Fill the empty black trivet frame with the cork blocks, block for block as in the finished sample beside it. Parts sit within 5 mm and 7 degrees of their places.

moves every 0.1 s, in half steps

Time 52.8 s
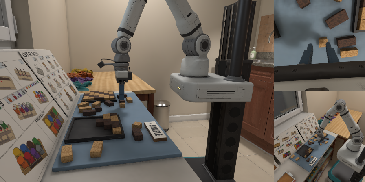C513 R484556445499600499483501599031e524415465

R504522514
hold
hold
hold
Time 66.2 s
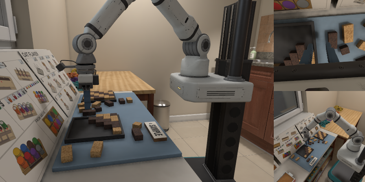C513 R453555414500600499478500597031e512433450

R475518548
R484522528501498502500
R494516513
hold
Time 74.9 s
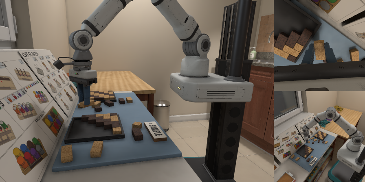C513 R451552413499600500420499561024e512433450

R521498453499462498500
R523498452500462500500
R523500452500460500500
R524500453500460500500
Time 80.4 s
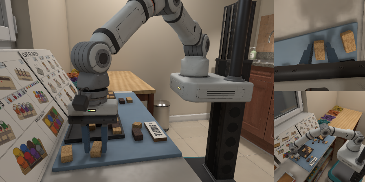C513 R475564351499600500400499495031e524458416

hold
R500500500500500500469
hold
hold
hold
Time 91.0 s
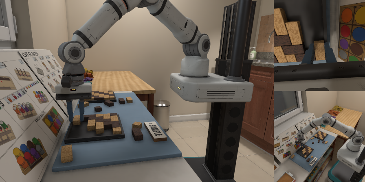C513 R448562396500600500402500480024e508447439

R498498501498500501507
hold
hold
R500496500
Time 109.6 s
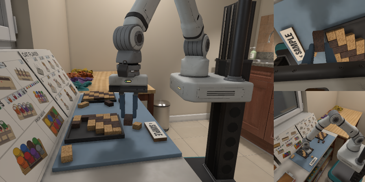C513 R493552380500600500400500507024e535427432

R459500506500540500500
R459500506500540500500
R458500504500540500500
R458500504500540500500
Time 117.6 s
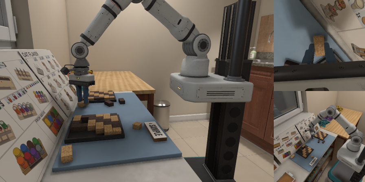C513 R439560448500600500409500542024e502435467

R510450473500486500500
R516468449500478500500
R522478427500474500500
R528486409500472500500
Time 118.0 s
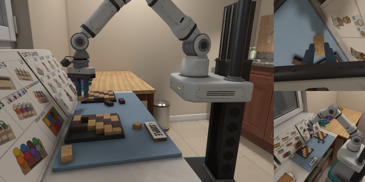C513 R442552438500600500405500530024e507431463

R530494401500472500500
R531500400500472500500
R533500402500470500500
R531500400500470500500
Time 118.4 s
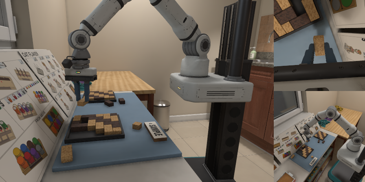C513 R448551418499600500400499510024e511432453

R531500400499472498500
R527504408499472498500
R523510421498472501500
R519516442498474501500
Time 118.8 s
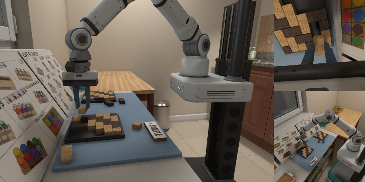C513 R453552399500600500401500490024e513437443

R514522461498480501500
R507520480500488500500
R502510492
hold
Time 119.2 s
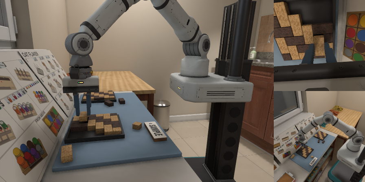C513 R455556394500600500402500480024e513440439

hold
hold
R501506502
R501514502
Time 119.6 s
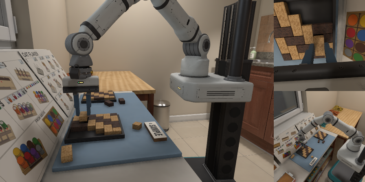C513 R455556394499600500402499480024e513440439

R501518502
R500518500
R500514500
R500512500
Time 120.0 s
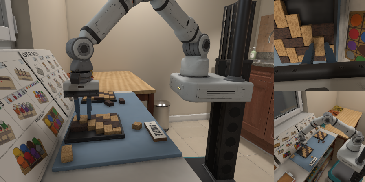C513 R455560394500600500402500480024e512442438

hold
hold
hold
R502500499500500500510
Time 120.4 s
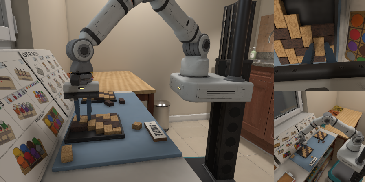C513 R455561394500600500402500480024e512442438

R502500499500500500507
hold
hold
hold
hold
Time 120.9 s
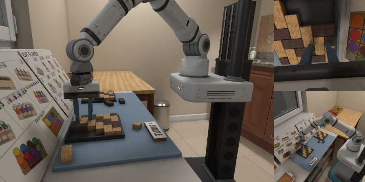C513 R455561394500600500402500480031e512442438

R500484500
R499472498
R500468484500496500500
R500474465500494500500
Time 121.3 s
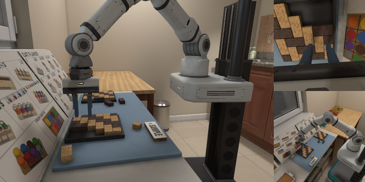C513 R455556392499600500402499478031e513440439

R500482437500492500500
R501488418500492500500
R503494407500492500500
R502498406500492500500
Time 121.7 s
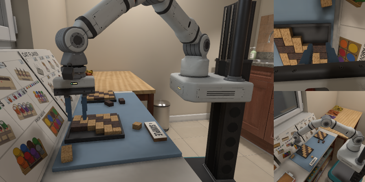C513 R455554376500600500404500473031e514446432

R501500404498492501500
R501504407498492501500
R502510417499492498500
R501518432499492498500
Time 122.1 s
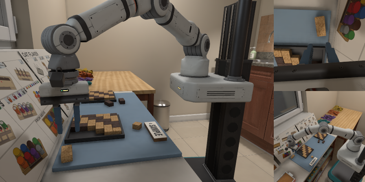C513 R455555358500600500405500468031e515460422

R500526453498492501500
R500530472
R499520487
hold
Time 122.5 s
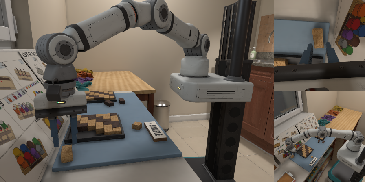C513 R455560352500600500406499465031e515471418

hold
hold
hold
R503504501500498500500
R504510500
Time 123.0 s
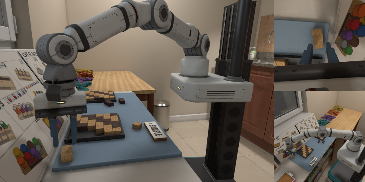C513 R455560352499600499406499465031e515470418

R504518500
R502522499
R500516500
R500506500
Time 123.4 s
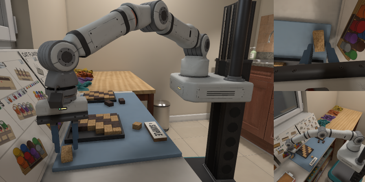C513 R456564352500600500407499464031e514473418

hold
hold
hold
R500500500500500500469
hold
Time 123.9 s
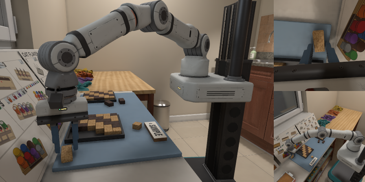C513 R456564352499600499407499464031e514472418

hold
hold
R500494500
R500472500
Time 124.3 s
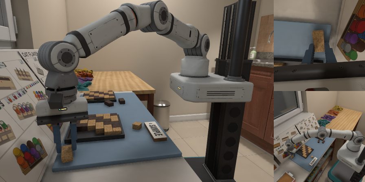C513 R456563352499600499407499464024e514472418

R499450503
R498448520500504500500
R495460543502510499500
R491474571502512499500
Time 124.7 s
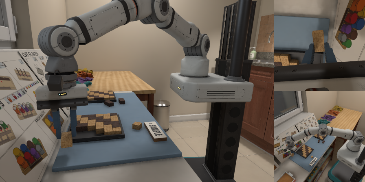C513 R455555356499600500406499467024e515463421

R487484589500514500500
R487498589500514500500
R489510576500514500500
R493520551502510499500
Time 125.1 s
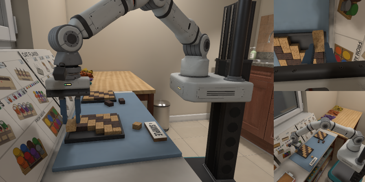C513 R453554373499600499403499476024e513451429

R495520531502508499500
R499516514
R500508504500502500500
hold
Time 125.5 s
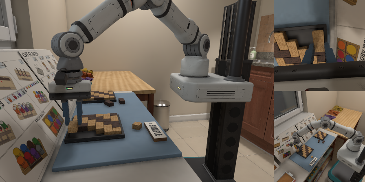C513 R452557377500600500402500480024e512451431

R500498500
hold
hold
R498500501
R497502499
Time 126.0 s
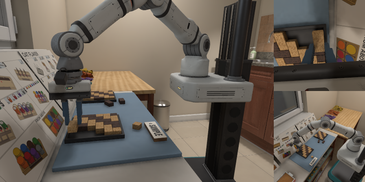C513 R452557377500600500402500480024e512450431

R498506501
R500510500
R500518500
R497524499
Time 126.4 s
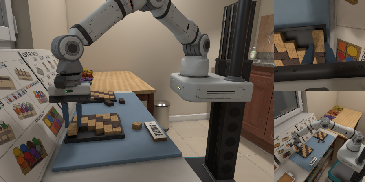C513 R452560377500600500402500480024e512452430

R497522499
R500514500
R500510500
hold
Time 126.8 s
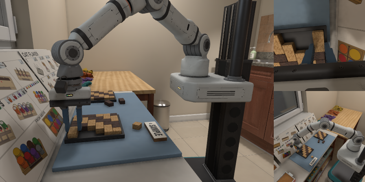C513 R452562377500600500402500480024e511454430

hold
hold
R497498499500500500510
R497498499500500500507
hold
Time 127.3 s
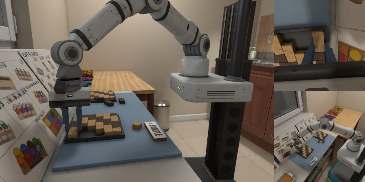C513 R452562377501600500402501480026e511455430

hold
R500496500
R501478502
R502460503
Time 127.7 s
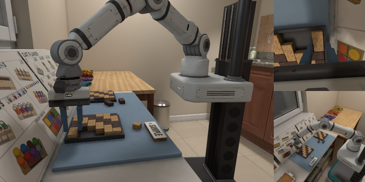C513 R452561377500600500402500480031e511454430

R508456521
R517468544500498500500
R527480573
R535486595500498500500
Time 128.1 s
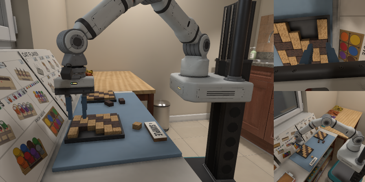C513 R455554385500600499402500479031e514443435

R541492608500498500500
R541496613
R542500614502498499500
R542500614502498499500
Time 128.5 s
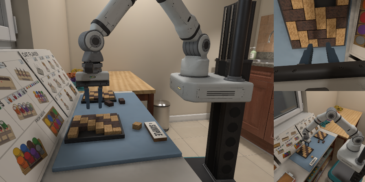C513 R463553407500600499402500478031e517429447

R542500614
R541500613500498500500
R541500613
R541500613503496501500
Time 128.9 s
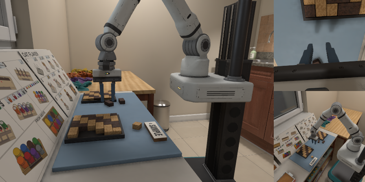C513 R472553431500600499403499477031e521420458

R542500614
R540502611
R535510598500498500500
R529518580
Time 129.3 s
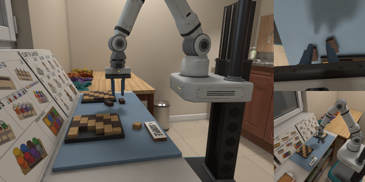C513 R480554453499600499403499475031e523414469

R521528555502498499500
R513530534
R506522515
hold
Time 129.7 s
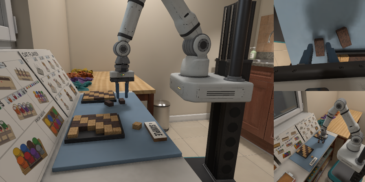C513 R483559461500600500403500474031e520416473

hold
hold
R498510501
R498520501
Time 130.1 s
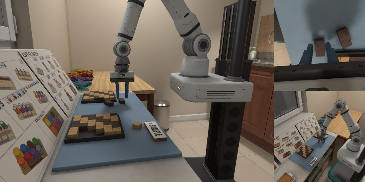C513 R483560461500600500403500474031e520416472

R498522501
R500514500
R500506500
hold
